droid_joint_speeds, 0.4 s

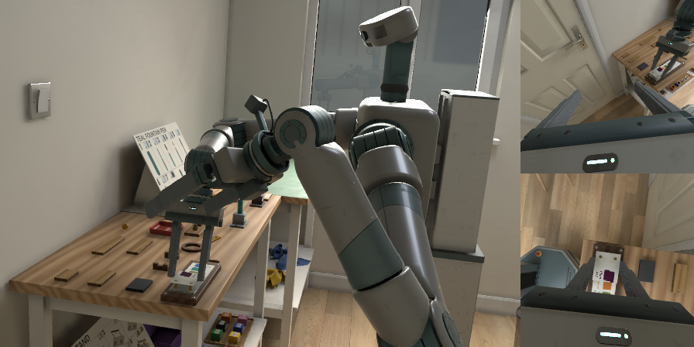R joints 82 2 -94 99 -101 67 9, 482 209 830, 0 34 -94, 100 0 0, 59. L joints -22 58 75 132 -83 91 -11, 391 522 1087, 76 -26 -59, -43 -89 -15, 128. Torso joints 641. Base. Camera 113 1365 1349, 18 -96 -22, -98 -19 7

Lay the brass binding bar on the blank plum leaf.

[-0.02, 0.00, -0.02, -0.01, -0.02, -0.01, 0.00, 0.56, 0.00, 0.00, 0.00, 0.00, 0.00, 0.00, 0.00, 0.00, 0.000, 0.000, 0.000, 0.000]
